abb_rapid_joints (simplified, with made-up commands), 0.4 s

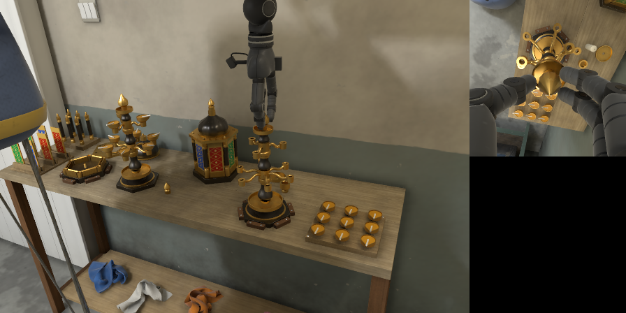R joints 99 42 -115 116 -70 -3 136, 660 -216 297, 0 0 -100, 89 45 0, 29, tips 0 -26 176, 15 25 177, -15 25 178. Torso joints 909. Camera -69 -799 643, 65 62 -44, 67 -74 -6
MoveAbsJ [98.6,41.9,-114.6,116.2,-70.4,-2.7,135.7], v10, fine, tool0;
g_MoveTo 28.8;
Set_thumb [0.0,-26.5,176.3];
Set_index [15.2,24.7,177.5];
Set_middle [-15.2,25.0,177.9];
Set_torso [908.7];

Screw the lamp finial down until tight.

MoveAbsJ [100.1,41.2,-117.4,116.1,-68.2,-2.7,91.5], v30, fine, tool0;
g_MoveTo 29.0;
Set_thumb [0.0,-26.6,176.2];
Set_index [15.2,24.8,177.4];
Set_middle [-15.2,24.4,177.8];
Set_torso [913.3];
